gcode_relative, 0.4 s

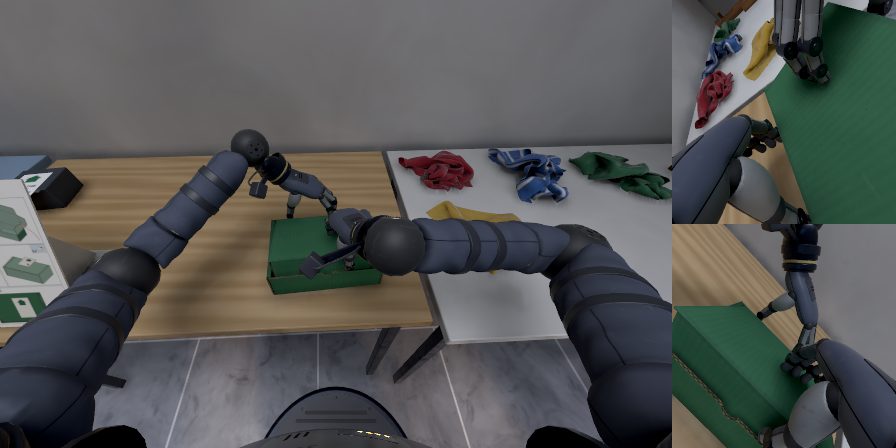R 428 -8 889, 17 6 -98, 92 35 18, 70, tips 15 5 124, 21 89 125, 4 91 126, -13 89 122, -27 91 108. L 559 66 845, 0 0 -100, -11 99 0, 91, tips 15 6 124, 21 -99 125, 4 -100 125, -13 -100 122, -27 -96 106. Base. Head 0 49. Camera 128 0 1303, 66 0 -75, 0 -100 0

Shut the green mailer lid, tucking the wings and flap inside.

T1 G91 G1 X-11.5 Y-0.4 Z-10.8 A-3.7 B10.6 C-0.3 S63.4
T1 M100 (thumb) 0.2 -2.1 0.0
T1 M100 (index) 0.0 -1.0 -0.1
T1 M100 (middle) 0.3 -1.7 -0.2
T2 G91 G1 X1.2 Y2.2 Z2.7 A0.0 B0.0 C0.0 S85.3
T2 M100 (thumb) 0.0 -5.5 -0.1
T2 M100 (index) -0.3 7.5 0.1
T2 M100 (middle) 0.0 4.2 0.0
T2 M100 (ring) 0.0 3.1 0.0
T2 M100 (little) -0.6 8.5 3.6
